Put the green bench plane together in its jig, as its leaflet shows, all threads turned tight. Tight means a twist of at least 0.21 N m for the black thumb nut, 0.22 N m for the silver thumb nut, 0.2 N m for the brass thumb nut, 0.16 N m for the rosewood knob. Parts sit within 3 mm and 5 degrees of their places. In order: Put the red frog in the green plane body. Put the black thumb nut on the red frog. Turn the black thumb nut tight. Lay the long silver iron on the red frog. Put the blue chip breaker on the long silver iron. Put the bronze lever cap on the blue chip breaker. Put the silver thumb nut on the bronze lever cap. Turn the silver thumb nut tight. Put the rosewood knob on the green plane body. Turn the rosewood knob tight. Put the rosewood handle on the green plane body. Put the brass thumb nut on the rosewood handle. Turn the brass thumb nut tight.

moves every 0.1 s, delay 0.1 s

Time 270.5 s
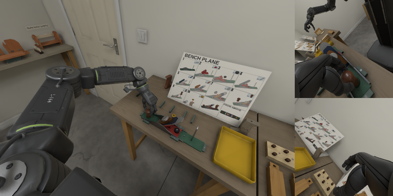C543 R632587267511591541524458587052t511507604i518572605m503572605r492531550l483532545e605578160 L501620354500600499426501568029t515481604i521440606m504441605r491464547l482465543e429558329

hold
Lt497484496i498509498m501508498
L499500499t503496499i499503499m500502499
Lt505501500i500499500m499499500
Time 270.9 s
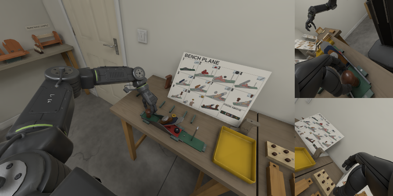C543 R632587267511591541524458587052t511507604i518572605m503572605r492531550l483532545e605578160 L501620354500600499426501567029t510482604i521439606m505440606r492464547l482465543e429558329

Lt504502500i500499500m499499500
Lt503502500i500498500m500498500
Lt502502500i500498500m500497500
Lt501505500i499494500m500494500r500500501l500500501
Lt499504501i499496500m501495500r500501503l500501503
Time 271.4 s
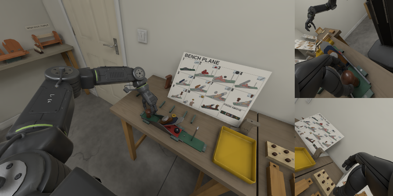C543 R632587267511591541524458588052t511507604i518572605m503572605r492531550l483532545e605578160 L501620354500600499426501568036t515485604i522436606m504437605r492464547l482465543e429558329

Lm501497500
Li499500500r500501505l501501504
Lt499499500l500500503
Lr500500503
